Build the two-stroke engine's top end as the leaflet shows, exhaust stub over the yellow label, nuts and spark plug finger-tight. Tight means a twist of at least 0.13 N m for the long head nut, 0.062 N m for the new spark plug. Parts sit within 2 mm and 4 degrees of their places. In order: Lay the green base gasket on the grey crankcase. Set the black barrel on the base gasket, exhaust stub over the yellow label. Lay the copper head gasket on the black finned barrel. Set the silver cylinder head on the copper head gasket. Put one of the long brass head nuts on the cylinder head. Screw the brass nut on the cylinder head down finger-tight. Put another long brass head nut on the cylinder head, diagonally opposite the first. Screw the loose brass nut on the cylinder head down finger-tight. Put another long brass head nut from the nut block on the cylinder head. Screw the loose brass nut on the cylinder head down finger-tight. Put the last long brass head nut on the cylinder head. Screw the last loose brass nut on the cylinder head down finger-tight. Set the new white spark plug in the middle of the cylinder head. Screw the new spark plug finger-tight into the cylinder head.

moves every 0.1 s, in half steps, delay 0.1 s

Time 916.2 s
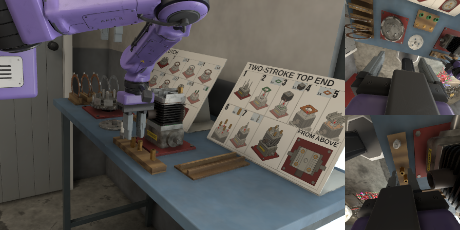C516 R479581471500600500582500557028e502487400 L446519553500600500560500420094e365445542

R500504500
hold
hold
R500500500500500500472
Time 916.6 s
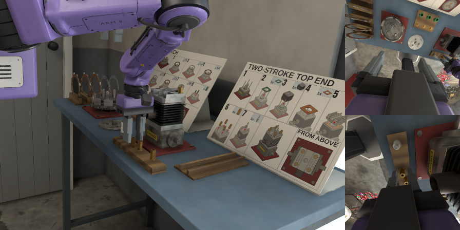C516 R478582471500600500582500557028e502489400 L446519553500600500560500420094e365445542

hold
hold
hold
R500486500
R500464500
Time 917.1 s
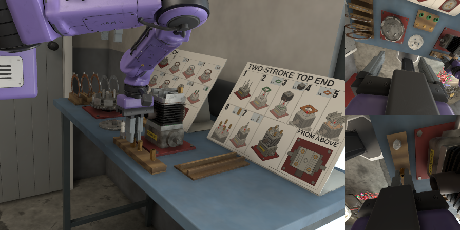C516 R478583471500600500582500557012e502489400 L446519553500600500560500420094e365445542

R500424500500474500500
R500384498500430500500e488460463
R500352500500388500500e487462452
R504336502500364500500e486466456
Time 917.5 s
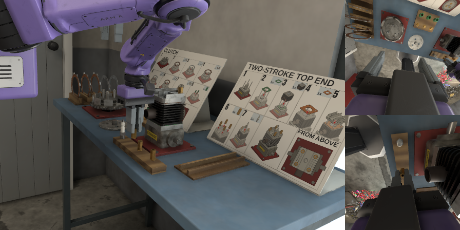C516 R479573471500600500574500567012e501484397 L446519553500600500560500420094e365445542

R511334513500354500500e487466474
R521338528498354500500e490468499
R529358549498362500500e495476528
R535388566498376500500e501488552
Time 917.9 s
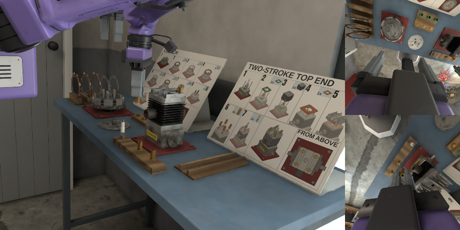C516 R480546472500600501505499600012e499479391 L446519552500600500560500420094e365445542

R538430576500392500500
R540468580500406500500
R537498574502420500500
R532522564502430498500
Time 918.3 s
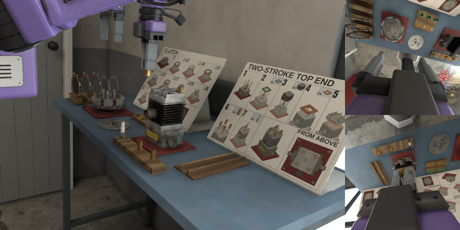C516 R486532483500600499443500582012e499478401 L446519553500600500560500420094e365445542

R523542547502442498500
R515560528502454498500e511552525
R507558515502470500500e511548513
R503540506
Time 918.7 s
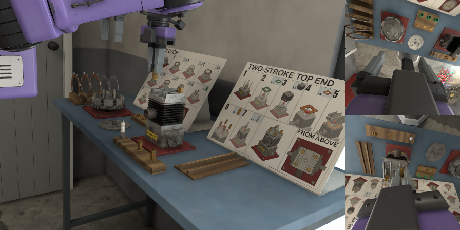C516 R490537492500600500418500557012e500483409 L446519553500600500560500420094e365445542

hold
R500504500500498500500
hold
hold
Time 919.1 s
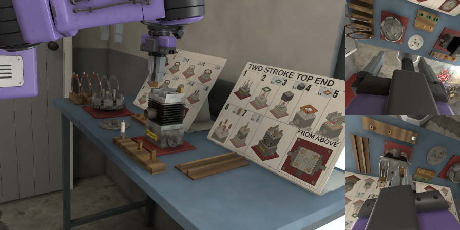C516 R491542493500600500414500551012e501488410 L446519553500600500560500420094e365445542

hold
R500504500
R500508500
R498512500
R498512500
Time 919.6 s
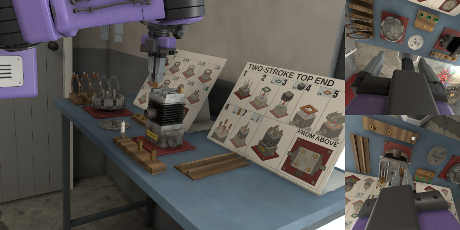C516 R491542493500600500414500551012e501488410 L446519553500600500560500420094e365445542

R500512500
R500512500
R500512500
R500512500
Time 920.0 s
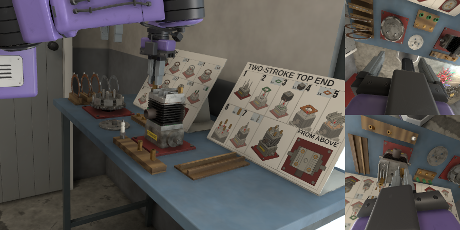C516 R491544493500600500414500551012e501489410 L446519553500600500560500420094e365445542

hold
R500504500
hold
hold
R500502500500546500500
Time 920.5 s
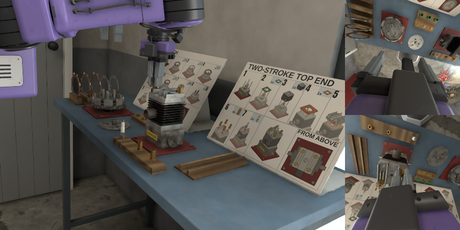C516 R491545493500600500414500551012e502489410 L446519553500600500560500420094e365445542

R500502500500594500500e494474499
R500502500500632500500
R500502500500646500500e490460501
R500502500500648500500
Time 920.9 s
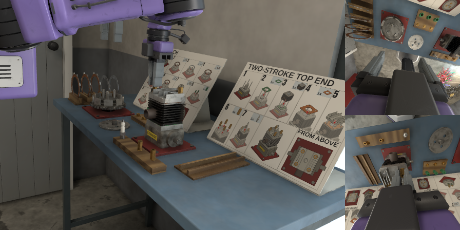C516 R491545493500600500449500586012e501486410 L446519553500600500560500420094e365445542

R500502500500648500500
R500502500500648500500e483454506
R500502500500648502500
R500502500500650502500
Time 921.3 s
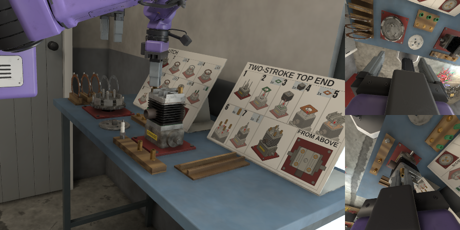C516 R491545493500600500531499595012e498478410 L446519553500600500560500420094e365445542

R500502500500650502500e477452510
R500500500500648502500
R500500500500648502500
R500500500500648502500e468450515
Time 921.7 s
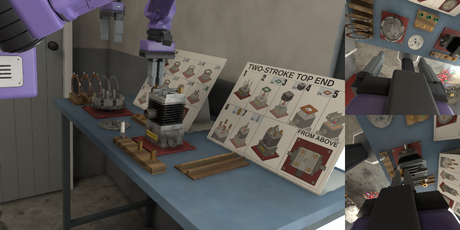C516 R491545493500600501592500540012e495470412 L446519553500600500560500420094e365445542

R500500500500648500500
R500500500498648502500e462452520
R500500500498648502500
R500500500500648502500e455452524
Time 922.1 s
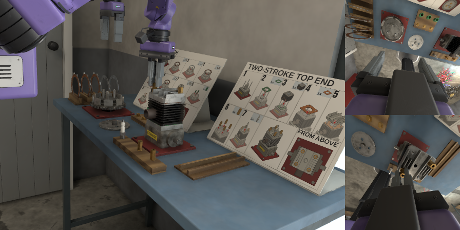C516 R491546493500600500591500458012e489461414 L446519553500600500560500420094e365445542

R500500500500648500500
R500500500500648500500e449454527
R500500500500648500500
R500500500500648500500e440462532
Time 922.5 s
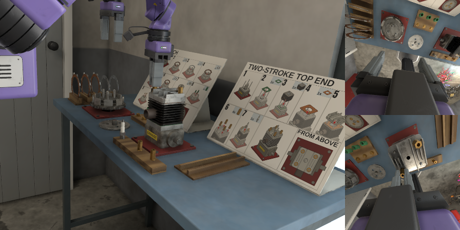C516 R491546493500600500529500404012e481453419 L446519553500600500560500420094e365445542

R500500500500642500500
R500500500500602500500
R500500500500548500510
R500500500500472500500e515506491
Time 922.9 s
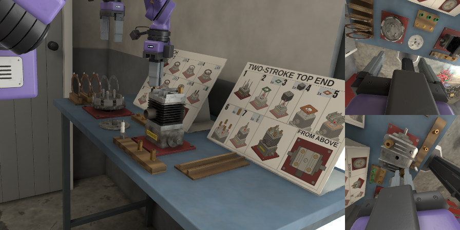C516 R491546493500600500458500409013e471447424 L446519553500600500560500420094e365446542

R500500500500410500500
R500500498500368500500e560534466
R500500498500352498500
R502500498500348498500e562548466
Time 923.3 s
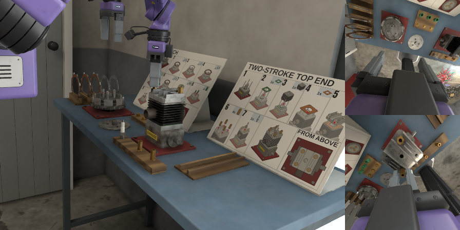C516 R491546493500600500504500400022e475449421 L446519553500600500560500420094e365445542

R500500500500348498500
R500500500500346500500e557554472
R500500500500346500500
R502500500500346500500e546556479
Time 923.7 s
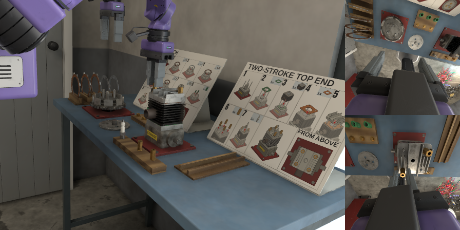C516 R490546493500600500579500439022e485457416 L446519553500600500560500420094e364445542

R502500500500348498500
R500500500500348498500e538558484
R500500500500348498500
R500500500500348500500e531554487
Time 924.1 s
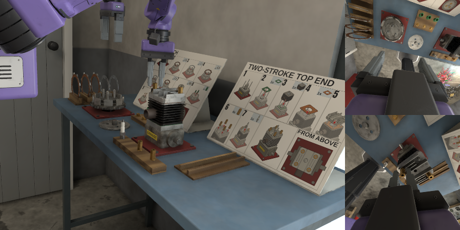C516 R491546493500600500598500521022e492466413 L446519553500600500560500420094e364445542

R500500500500348500500e527552489
R500500500500348500500
R500500500500348498500e523554492
R500500500500346498500
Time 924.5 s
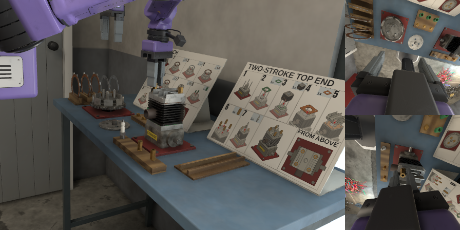C516 R491546493500600500547500588022e497475411 L446519553500600500560500420094e365445542

R500500500500346498500
R500500500500346500500e517552496
R500500500500348500500
R500500500500348500500
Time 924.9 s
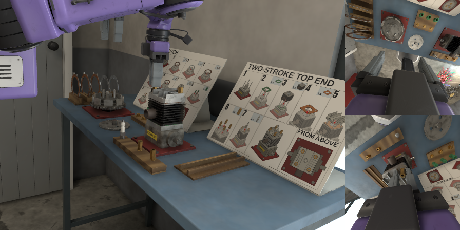C516 R491545493500600500462500592022e500482410 L446519553500600500560500420094e365445542

R500502498500348500500e510550499
R500502500500348500500
R500500500500354500500
R500500500500396500500
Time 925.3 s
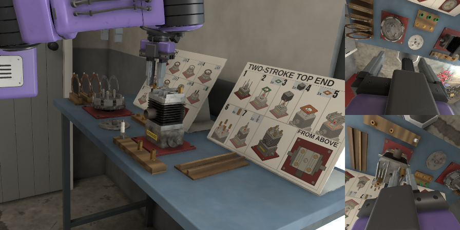C516 R491546493500600500405500531022e502491410 L446519553500600500560500420094e365445542

R500500500500450500478e502518498
R500500500500528500500
R500500500500590500500e496476498
R500500500500632500500
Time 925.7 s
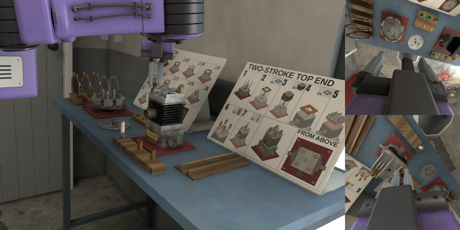C516 R491546493500600500400500509012e502494410 L446519553500600500560500420094e365445542

R500500500500648500500e492456497
R500500500500652500500
R500500500500654500500e490454501
R500500500500654500500
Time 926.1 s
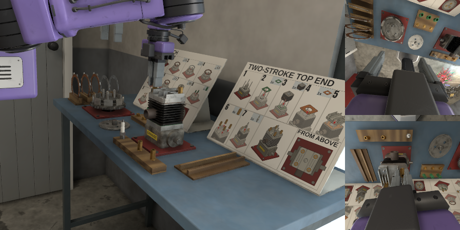C516 R491546493500600500439500579012e501487410 L446519553500600500560500420094e364446542

R500500500500654500500e488456503
R500500500500652500500
R500500500500652500500
R500500500500652502500e479450508
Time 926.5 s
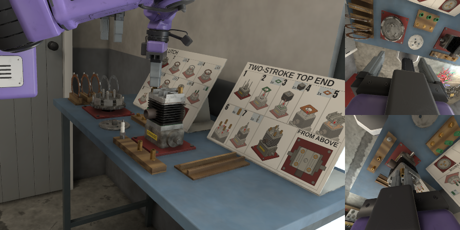C516 R491546493500600500521500598012e499479410 L446519553500600500560500420094e365445542

R500500500500654502500
R500500500500654502500e475452509
R500500500498654500500
R500500500498652500500e470450515
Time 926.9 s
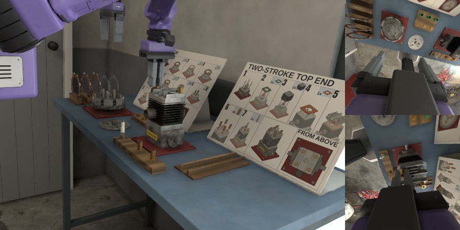C516 R491546493500600501589500546012e495471411 L446519553500600500560500420094e365445542

R500500500500652502500
R500500500500652500500
R500500500500654500500e458448520
R500500500500654500500
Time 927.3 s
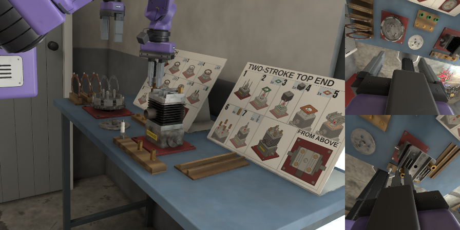C516 R491546493500600500593500462012e490462414 L446519552500600500560500420094e365445542

R500500500500654502500
R500500500500652502500e447452529
R500500500500652500500
R500500500500652500500e440458532
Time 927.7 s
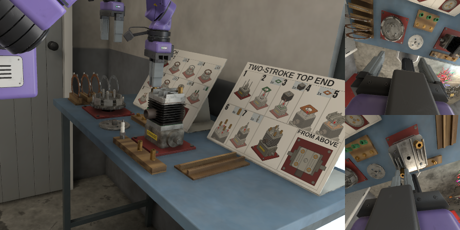C516 R491546493500600500530500405012e481454418 L446519553500600500560500420094e365445542

R500500500500646500500
R500500500500606500500
hold
hold
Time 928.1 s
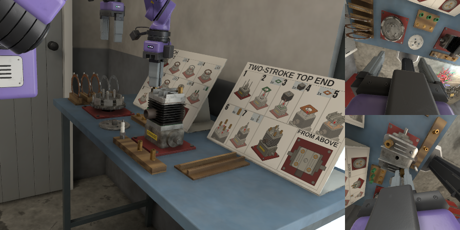C516 R491546493500600500458500409012e472447424 L446519553500600500560500420094e365445542

hold
hold
hold
R500500500500452500510e526514487
R500500500500404500500
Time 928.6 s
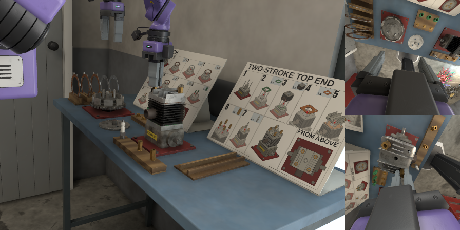C516 R491546493500600500454500411012e471447424 L446519553500600500560500420094e365445542

R500500500500364500500e562538466
R500500498500350498500
R500500498500348498500e562548466
R500500500500348498500
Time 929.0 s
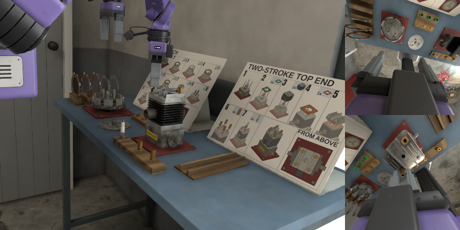C516 R491546493500600500515500401022e479451420 L446519553500600500560500420094e364445542

R500500500500348500500
R500500500500348500500e549554477
R500500500500348500500
R500500500500348498500e542558480
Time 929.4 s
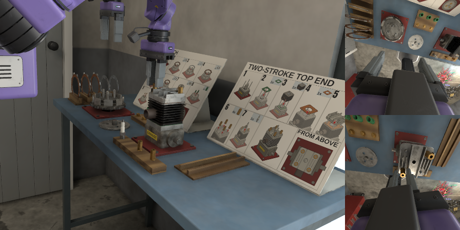C516 R491546493500600500585500448022e487459415 L446519553500600500560500420094e364445542

R500500500500346498500
R500500500500346498500e534556485
R500500500500348500500
R500500500500348500500e527554491
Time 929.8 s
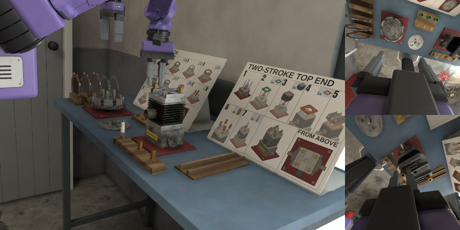C516 R491546493500600500595500532022e494469412 L446519553500600500560500420094e364445542

R500500498500348498500
R500500498500346498500e523554492
R500500500500346498500
R500500500500348500500e519552496
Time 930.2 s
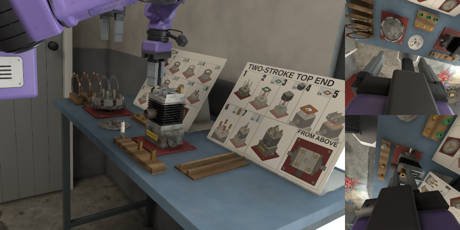C516 R491546493500600500537500593022e498477410 L446519553500600500560500420094e365445542

R500502500500348500500
R500502500500348500500e514552497
R500502500500346498500
R500500500500346498500e510552497
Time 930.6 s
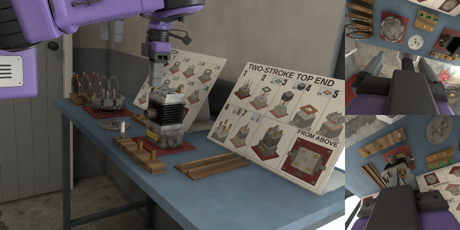C516 R491546493500600500453500588022e501485410 L446519553500600500560500420094e365445542

R500500500500348500500
R500500500500356500500
R500500500500396500500
R500500500500450500478
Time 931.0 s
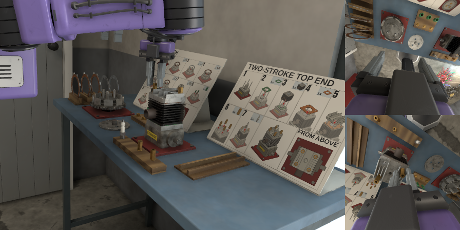C516 R491546493500600500402500521022e502493410 L446519553500600500560500420094e365445542

R500500500500528500500e500498500
R500500500500590500500
R500500500500632500500
R500500500500648500500e492454497
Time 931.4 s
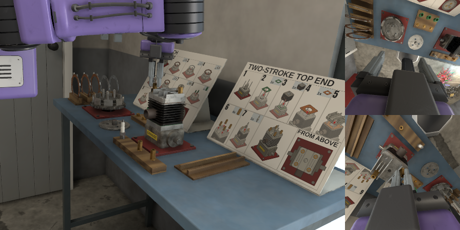C516 R491546493500600500401500517012e502493410 L446519553500600500560500420094e365445542

R500500500500652500500
R500500500500654500500e490456501
R500500500500654500500
R500500500500654500500e488456503
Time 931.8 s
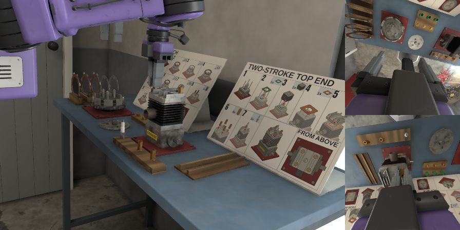C516 R491546493500600500448500585012e501485410 L446519553500600500560500420094e365445542

R500500500500652500500
R500500500500652500500
R500500500500652500500e479450506
R500500500500654500500
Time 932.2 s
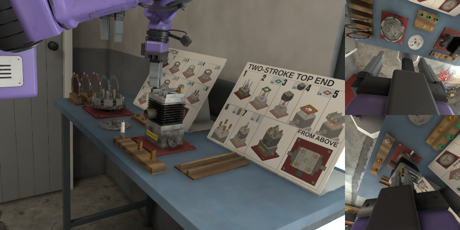C516 R491546493500600500532500595012e498478410 L446519553500600500560500420094e365445542

R500500500500654500500e477452508
R500500500500654500500
R500500500500652500500
R500500500500652500500e464448514
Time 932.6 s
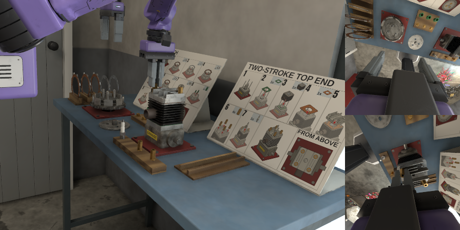C516 R491546493500600500593500537012e494469412 L446519553500600500560500420094e365445542

R500500500500652500500
R500500500500654500500e460450518
R500500500500654500500
R500500500500654500500e451450525
